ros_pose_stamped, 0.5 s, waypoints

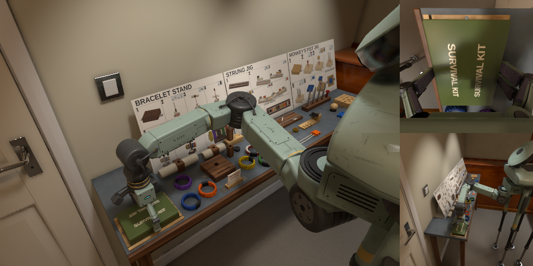R 654 198 838, 0 0 -100, 97 -23 0, 120. Base. Camera 162 450 1474, 58 -61 -54, -74 -66 -5
pose: {position: {x: 0.6537, y: 0.1980, z: 0.8382}, orientation: {x: 0.783, y: 0.622, z: 0.001, w: 0.001}}
gripper: {position: 0.1200}
base: {forward: 0.0000, left: 0.0000, turn_left: 0.000}

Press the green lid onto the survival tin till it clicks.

pose: {position: {x: 0.6565, y: 0.1996, z: 0.9085}, orientation: {x: 0.771, y: 0.612, z: 0.172, w: 0.044}}
